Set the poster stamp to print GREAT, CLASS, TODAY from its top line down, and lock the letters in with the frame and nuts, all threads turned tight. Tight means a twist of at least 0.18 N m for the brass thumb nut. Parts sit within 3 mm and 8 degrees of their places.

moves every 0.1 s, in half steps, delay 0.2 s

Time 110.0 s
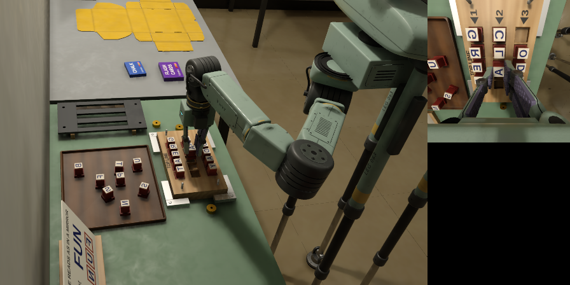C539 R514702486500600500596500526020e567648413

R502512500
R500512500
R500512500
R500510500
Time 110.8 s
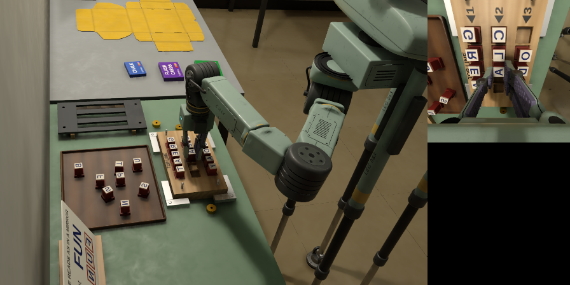C539 R514707486500600500596500526020e567650413

R500500500500500500510
R500500500500500500508
hold
hold
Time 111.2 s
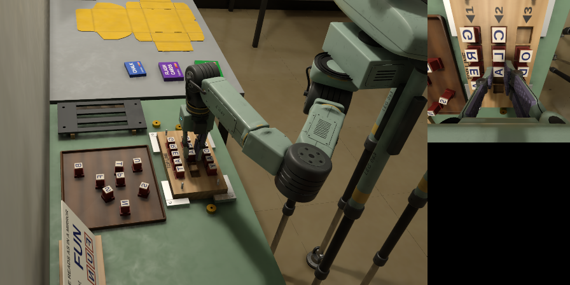C539 R514707486500600500596500526028e567650413

hold
hold
R500488500
R498474500
R495464495500502500500
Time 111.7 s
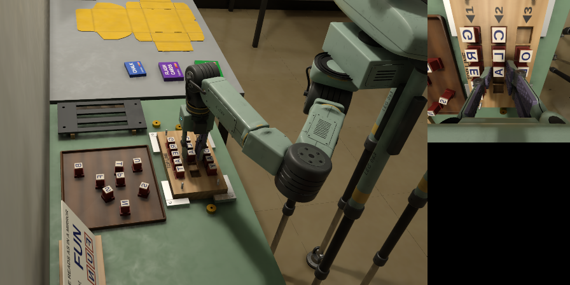C539 R514706486500600500596500526028e567649413

R489464487500506500500
R474474471500512500500
R455488454500520500500
R439498438500528498500
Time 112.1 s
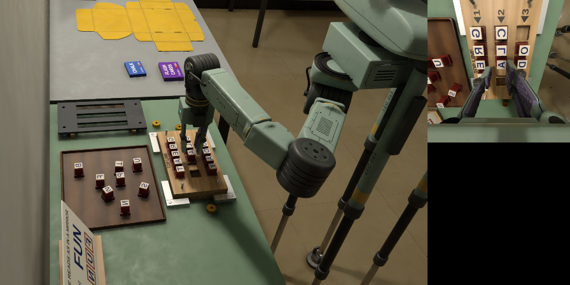C539 R511699483500600500598500522028e568646413

R428502425500534500500
R425506420500536500500
R428510423500534500500
R436520431498530501500
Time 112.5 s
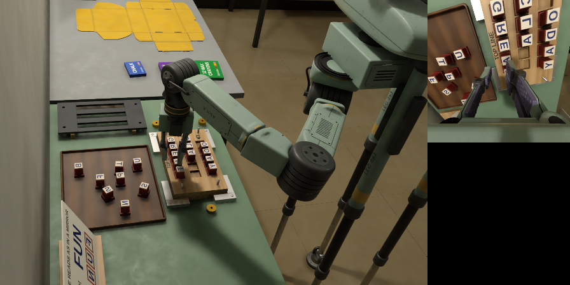C539 R497699468501600501600499498028e568649413

R449526447498524501500
R464524462500516502500
R478516478500510502500
R490506491
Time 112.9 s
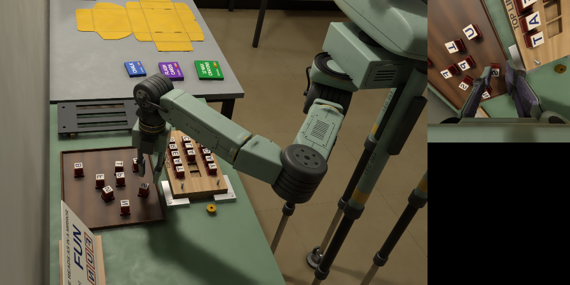C539 R486703455501600501598499481028e565652414

hold
R500500500
hold
hold
hold
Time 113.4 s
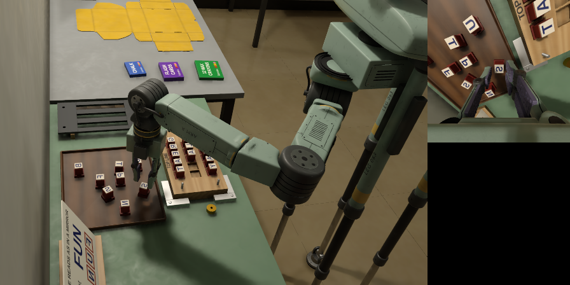C539 R485704454500600500598500479028e565652414

hold
R500508500
R502518500
R502524500
R500526500e500520498
R500520500
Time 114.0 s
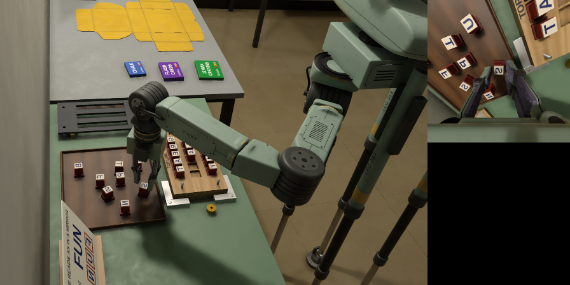C539 R485708454500600500598500479028e565654414

R500514500
hold
R500502500
R500500500500500500484
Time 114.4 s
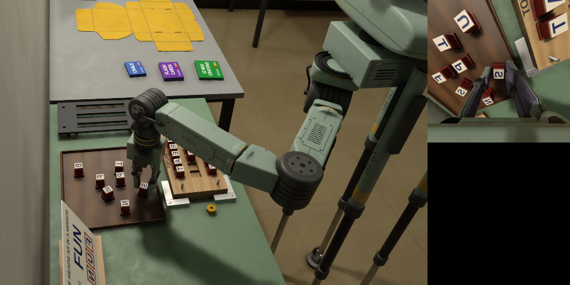C539 R485711454500600500598500479028e565656414

hold
hold
hold
hold
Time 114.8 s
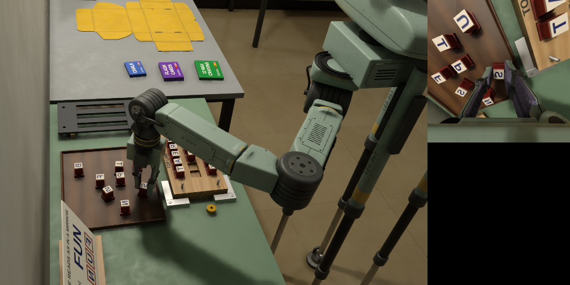C539 R485711454500600500598500479020e565656414

hold
hold
hold
hold
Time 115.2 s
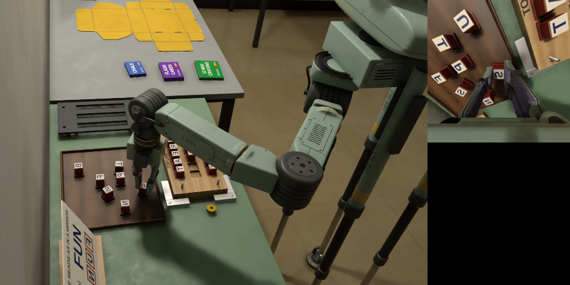C539 R485711454500600500598500479020e565656414

R500500500500500500490
hold
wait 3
R500488500
R500470500500498500500
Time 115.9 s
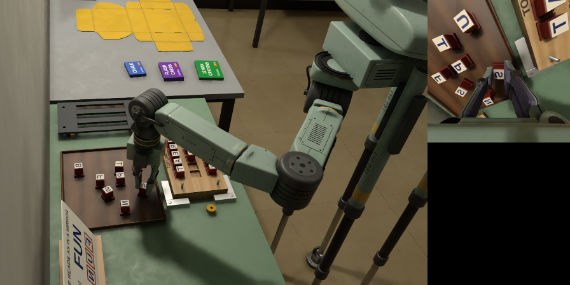C539 R485711454500600500598500479020e565656414

R503448503500486500500
R509434506500472500500
R514440512500456500500
R519452515500440500500
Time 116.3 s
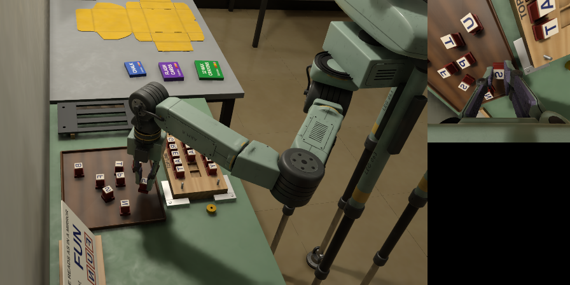C539 R485702455500600500599500486020e565651414

R523470516500426500500
R525486516500422500500
R524498518500420500500
R522500518500420500500
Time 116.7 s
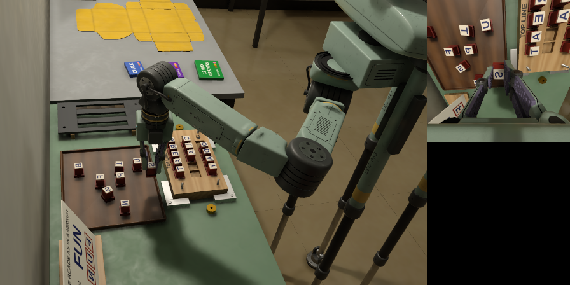C539 R490693458500600500592501540020e568645413

R524500518502420499500
R524500518502420500500
R524500518500420500500
R524500518500420500500e510486500
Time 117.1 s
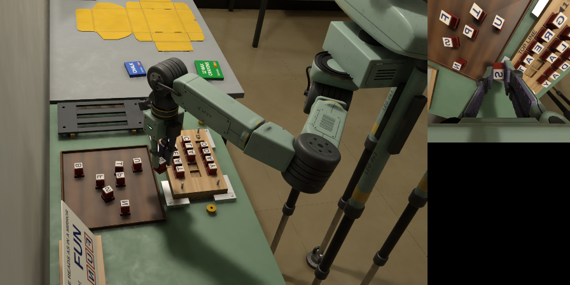C539 R495693462500600500554500584020e571642413

R522500518502420500500
R524500518502418500500
R524498518500420498500
R524500518500418498500
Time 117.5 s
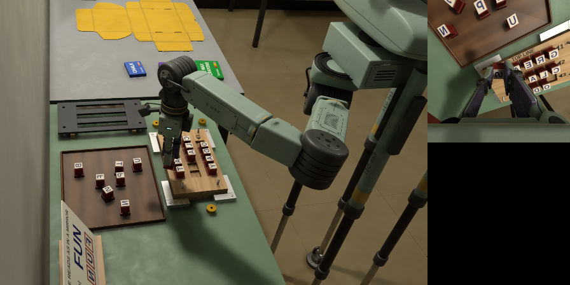C539 R501693466500600500496500600020e573638413

R524500518500420500500
R524500518500418500500
R524500518500418500500
R524500518502420500500
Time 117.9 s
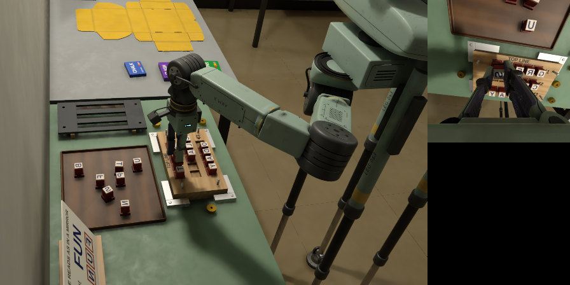C539 R506693471500600500440500580020e576631414

R524500518502420500500e513478505
R524502518500420500500e505504497
R522512518500422500500e501512496
R521524515500424500500e502498500
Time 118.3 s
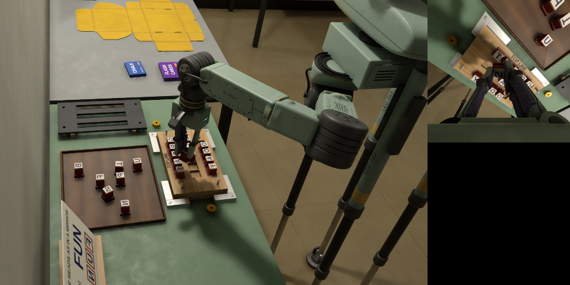C539 R511694474500600500408500539020e579627414

R520532513500434498500e501490502
R516534512502448499500
R510528509502466500500
R507516506500480500500
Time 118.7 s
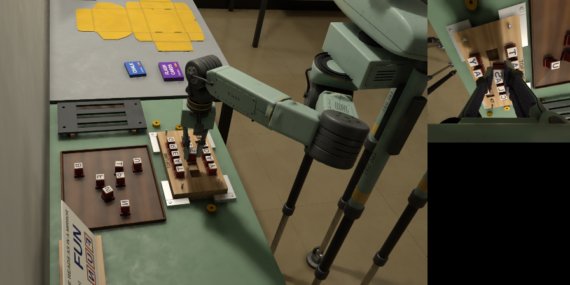C539 R515700478501600500401501483020e579627415

R503506503500490500500
hold
hold
hold
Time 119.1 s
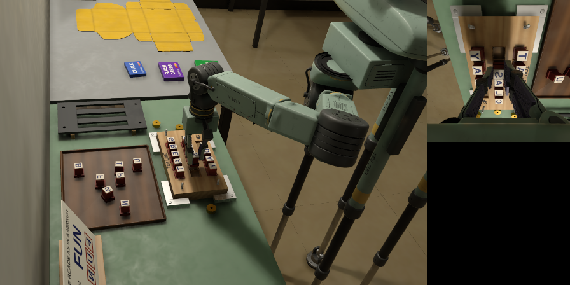C539 R516702479500600500404500474020e579626415

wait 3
R500502500
R498506500
R498510500
R500512500
R500512500
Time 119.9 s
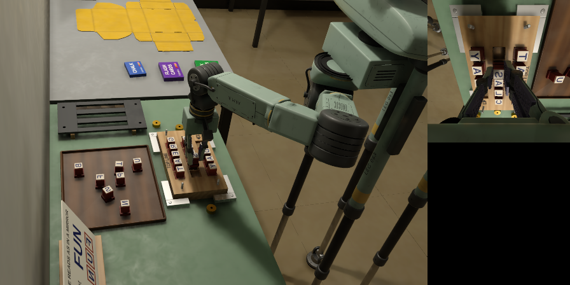C539 R516703478500600500403500474020e578627415

R500510500
R500510500
R500510500
R500506500
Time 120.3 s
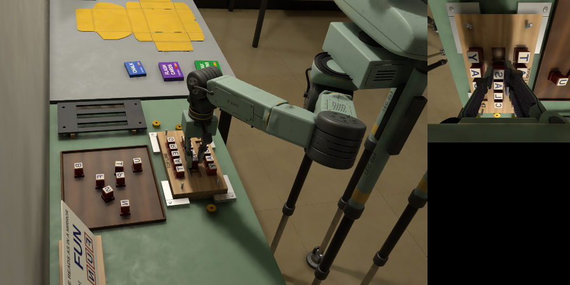C539 R516706478500600500403500474020e578628414

hold
hold
R500500500500500502510
R500500500500500500508
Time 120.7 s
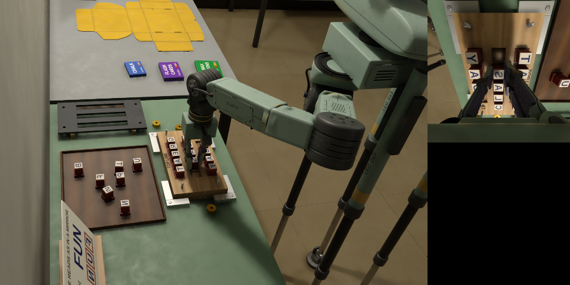C539 R516707478500600500403500474020e578628414

hold
hold
hold
hold
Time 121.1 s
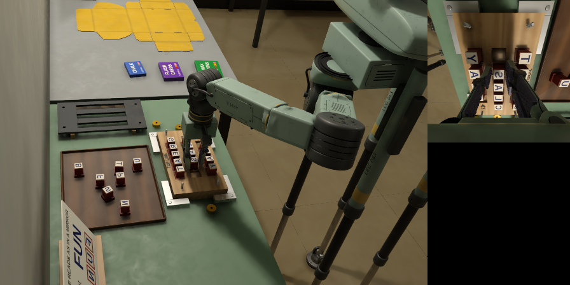C539 R516707478500600500403500474028e578628414

R500488500
R500474500
R498464500
R493464496498504501500
R477476486498514500500
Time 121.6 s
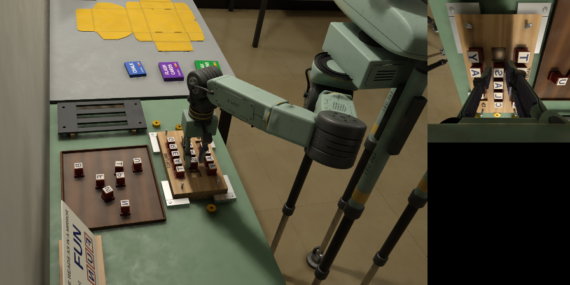C539 R516703478500600500403500474028e579626415

R457490475500526500500
R435498464500538500500
R419500454500548500500e463536499
R407500449500556500500
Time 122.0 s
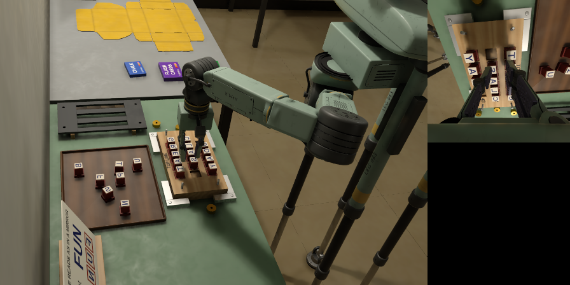C539 R507698473500600500400500492028e576627415

R404500446500560500500
R403500444500560502500
R406500446500558502500
R406504446498556501500
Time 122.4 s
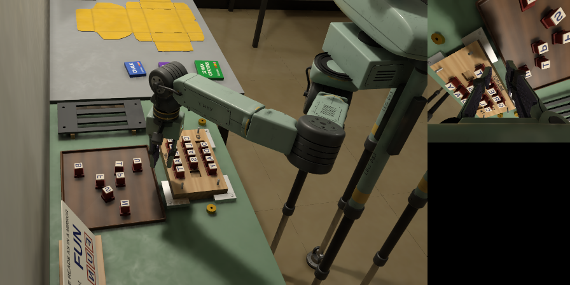C539 R487698461501600501406500534028e565635417

R409510449498554501500
R422520457500546502500
R439526465499536504500
R458522478497526503500
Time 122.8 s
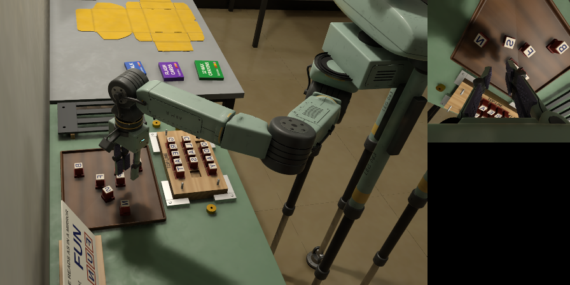C539 R468701450501600501427500568028e553641422

R475514486498516501500
R489506495500508502500
R497502497
hold
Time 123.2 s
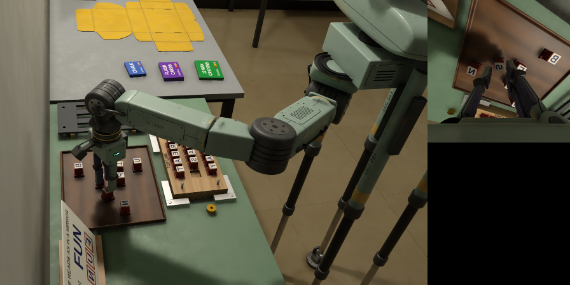C539 R462704447501600500436500577028e549643424

hold
hold
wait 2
R500508500
R500518502
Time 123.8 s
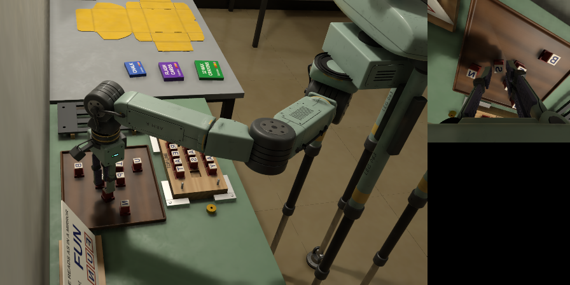C539 R462704447500600500437500577028e549643424

R498526501
R498526500
R500520498
R500512500
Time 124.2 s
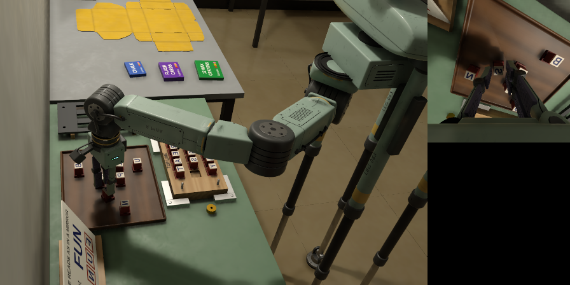C539 R461709447500600500437500577028e549646423

R500508500
hold
hold
R500498500500498500484
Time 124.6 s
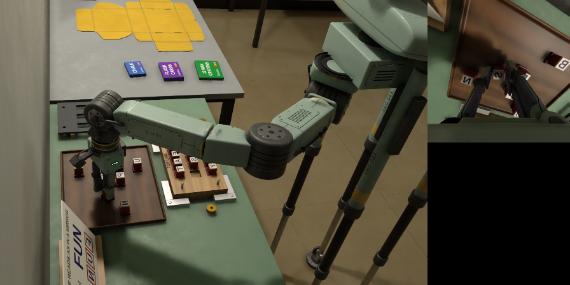C539 R461711447500600500437500577028e549646423

hold
hold
hold
hold
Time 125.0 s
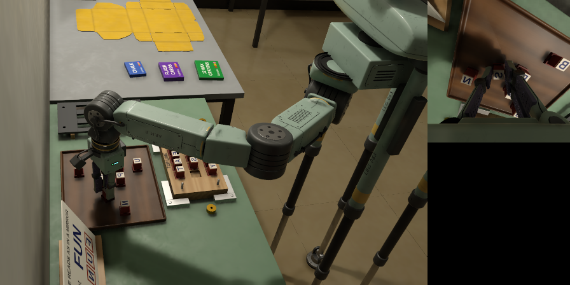C539 R461711447500600500436500577021e549646423

hold
hold
hold
R502488500
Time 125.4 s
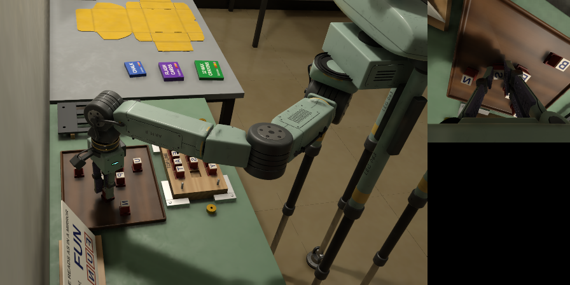C539 R461711447500600500436500577020e549646423

R503472503500498500500
R517448508500490500500
R536434515500480500500
R562438523500466500500
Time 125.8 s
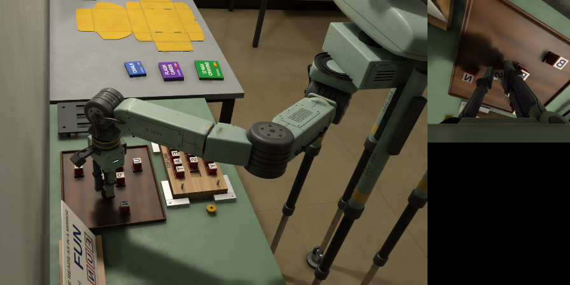C539 R463705448499600500434500575020e550643423

R583450532500454498500e556468474
R595470539500446498500e562472474
R603488543500440498500
R607496544502438499500
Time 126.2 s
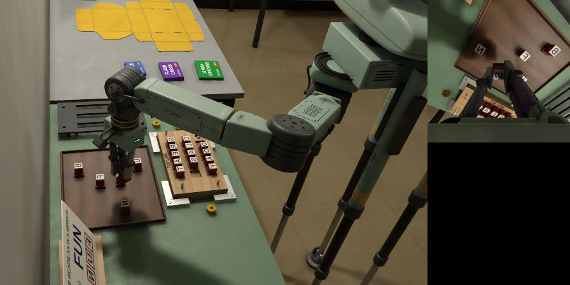C539 R479694454499600499414499550020e562635418

R605500542502438499500
R605502544502438499500
R599504542502442499500
R584514535503452497500
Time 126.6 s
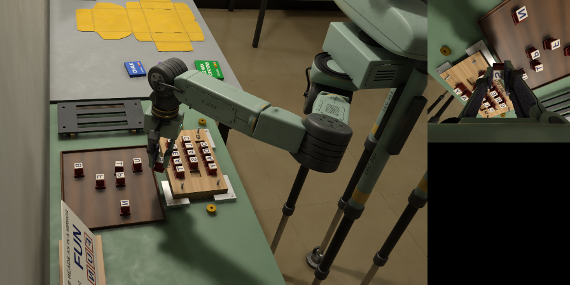C539 R502693464499600499400499506020e578628414

R568524527503460497500
R547532519502472499500
R528536513500484500500
R513530505500492500500
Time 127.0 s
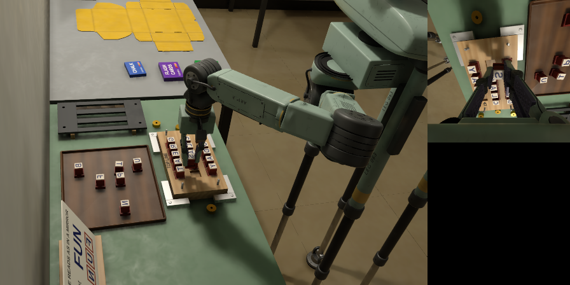C539 R516697470500600500402500478020e586625414

R501516502
R500506500
R500502500
hold
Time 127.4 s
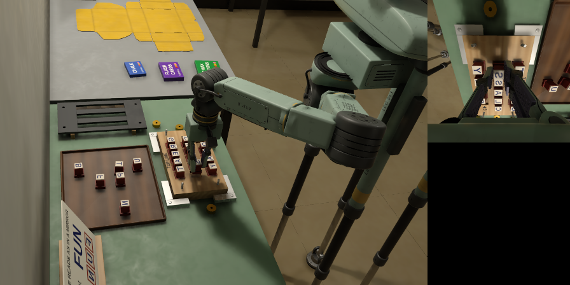C539 R518702471500600500404500473020e586626413

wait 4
R500502500
R500508500e497510497
R502510500
R502512500
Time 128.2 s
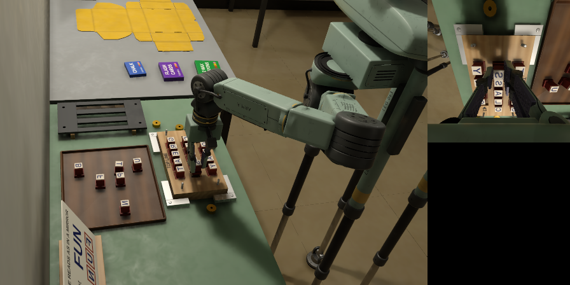C539 R518703471500600500404500473020e586626413

R500512500
R500510500
R500510500
R500508500
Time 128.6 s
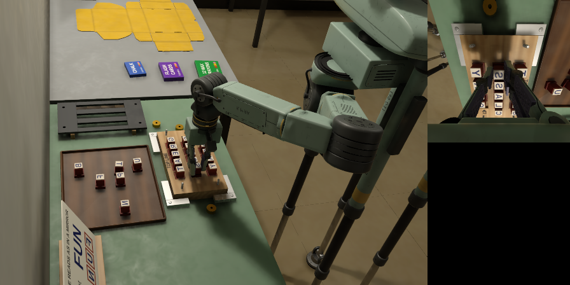C539 R518706471500600500404500473020e586628413

R500506500
hold
hold
R500500500500500500510
